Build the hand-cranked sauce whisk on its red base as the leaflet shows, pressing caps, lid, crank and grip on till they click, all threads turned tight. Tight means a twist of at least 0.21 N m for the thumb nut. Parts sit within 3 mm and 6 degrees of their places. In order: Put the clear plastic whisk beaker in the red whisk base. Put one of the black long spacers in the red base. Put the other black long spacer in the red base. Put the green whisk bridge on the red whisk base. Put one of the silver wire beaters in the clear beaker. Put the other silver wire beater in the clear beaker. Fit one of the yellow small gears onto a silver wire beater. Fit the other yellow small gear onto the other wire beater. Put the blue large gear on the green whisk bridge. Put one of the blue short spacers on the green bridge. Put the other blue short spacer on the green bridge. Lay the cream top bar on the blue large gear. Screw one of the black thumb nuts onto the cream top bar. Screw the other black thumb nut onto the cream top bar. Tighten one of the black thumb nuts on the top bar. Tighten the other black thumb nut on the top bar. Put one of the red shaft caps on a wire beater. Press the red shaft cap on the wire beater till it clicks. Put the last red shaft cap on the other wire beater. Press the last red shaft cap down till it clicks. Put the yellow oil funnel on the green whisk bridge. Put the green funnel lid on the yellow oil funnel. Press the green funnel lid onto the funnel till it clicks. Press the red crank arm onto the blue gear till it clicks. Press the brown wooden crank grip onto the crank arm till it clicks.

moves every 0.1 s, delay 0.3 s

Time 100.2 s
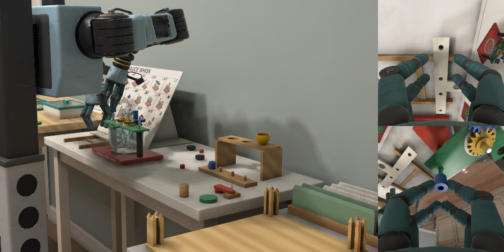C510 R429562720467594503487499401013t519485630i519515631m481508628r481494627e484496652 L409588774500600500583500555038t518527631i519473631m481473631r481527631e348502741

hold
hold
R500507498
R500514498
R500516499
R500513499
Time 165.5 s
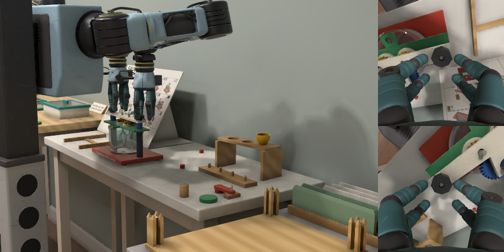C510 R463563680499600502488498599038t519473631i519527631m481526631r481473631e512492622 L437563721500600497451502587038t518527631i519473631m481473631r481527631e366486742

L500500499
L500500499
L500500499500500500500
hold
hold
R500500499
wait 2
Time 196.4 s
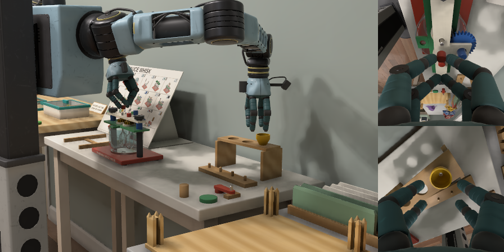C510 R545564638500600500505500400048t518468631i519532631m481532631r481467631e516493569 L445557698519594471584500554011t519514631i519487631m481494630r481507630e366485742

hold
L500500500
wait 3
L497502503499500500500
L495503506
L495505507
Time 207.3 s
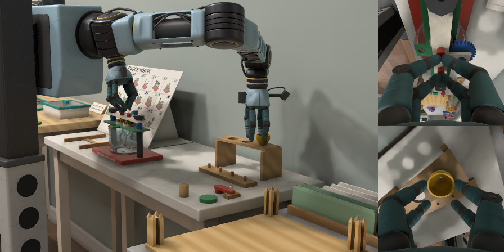C510 R545571638500600500505500400038t518473631i519527631m481523631r481476631e516495570 L444560701519594471584500554000t518508629i519493629m481494631r481506631e365487743

R499497500t500512497i500484495m500490497r500510497
R499488500 L498503500t500498500i500505498m500510495r500490495
R499477500r500503499 L498504500t500505501i500497501m500498498r500502498
R497466501m500499500r500501500 L498503500t500511503i500489503m500487500r500512500
R494461503e498489498 L499501500t501512503i500487503m500487500r500513500
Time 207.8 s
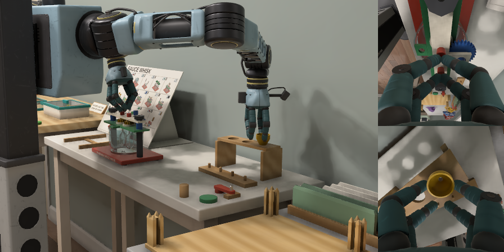C510 R545571638500600500505500400033t518475631i519525631m481511627r481489627e516495570 L444561701519594471584500554000t518507628i519493629m481495631r481506631e365487743

R482467508500497500500e498489498 L499495500t501512503i500485504
R468476514500494500500e500490504 L498488500t500504500i500487502
R450485521500491500500 L497478501500500500500i500496500
R437489527500489500500 L496473504501500501500t500499499i500501499
R429491531500488501500 L491475514504500503500t500499500i500503500
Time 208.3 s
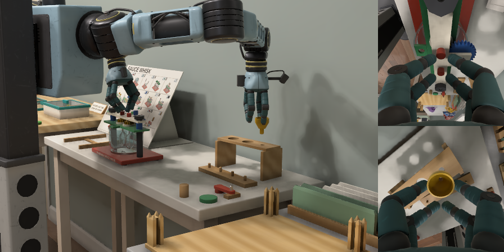C510 R542557640501600500506500400033t518475631i519525631m481509627r481491627e515491568 L445560701519594471584500554023t519520632i519481631m481482631r481518631e365486742

R426492532500488501500 L485481526507500505500
R426493532500488501500e505483538 L479484540510500507500
R425493532500487501500 L474485549513500508500e480493495
R425492533500487501500 L471484553514500509500e480494495
R425492532500487501500 L471485552515500509500e483495495
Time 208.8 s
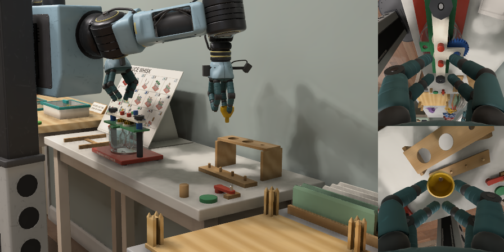C510 R517553650501600500521500402033t518475631i519525631m481509627r481491627e517488574 L442551705516595475584500554023t519519631i519480631m481481631r481519631e361484742

R425492532501487501500 L476488544513500508500e488496496
R425493532501487501500 L481493534510500507500
R425494532501488501500 L488501521507500505500
R425496532501488501500 L494509511
R425498533501487502500 L497510504
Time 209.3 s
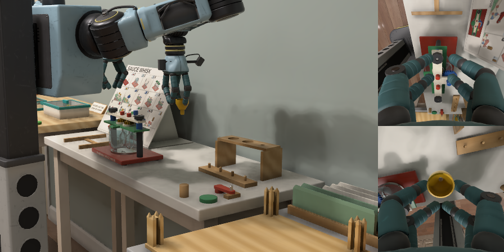C510 R481549666502600500542499409033t518475631i519525631m481509627r481491627e515478603 L429544729503600495584500554022t519519631i519481631m481481631r481519631e351482739

R426500532501487502500
R429507530501487502500
R435514527501488501500e458507552
R450522520501491501500e464511541
R466527514501494501500e474514529
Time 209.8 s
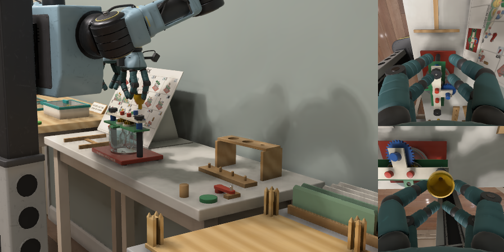C510 R449548680502600500559499419033t518475631i519525631m481509627r481491627e501476632 L427547734500600500584500554022t519519631i519481631m481481631r481519631e351482739

R482527507e486514517
R492523502501498501500
R498514500501499501500
L500499498
hold
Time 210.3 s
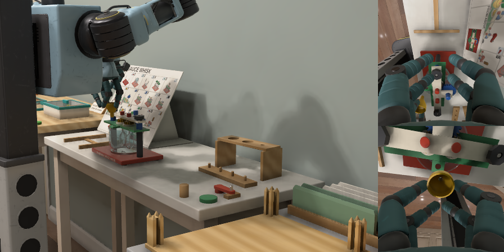C510 R431558688501600500567499426033t518475631i519525631m481509627r481491627e489481645 L427547734500600500584500554022t519519631i519481631m481481631r481519631e351482739

hold
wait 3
R501500497 L501499497
hold
hold
hold
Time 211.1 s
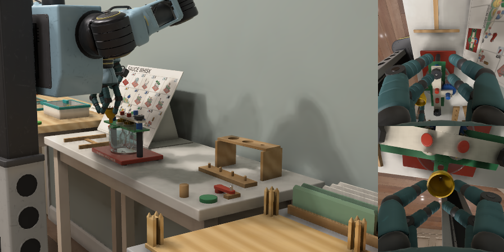C510 R431561688501600500568500426033t518475631i519525631m481509627r481491627e489482645 L427547734500600500584500554022t519519631i519481631m481481631r481519631e351482739

hold
R504501502
R507502506
R507504506
R505506504
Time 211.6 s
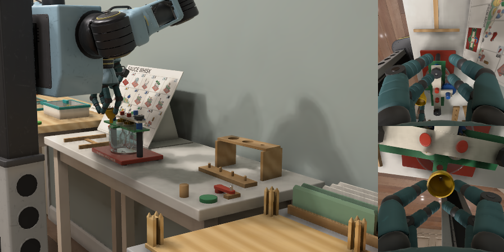C510 R431561688501600500568500426033t518475631i519525631m481509627r481491627e490482645 L427546733500600500584500554022t519519631i519481631m481481631r481519631e351482739

R502507501
R500508500
R500508499
R500509498
R500508498
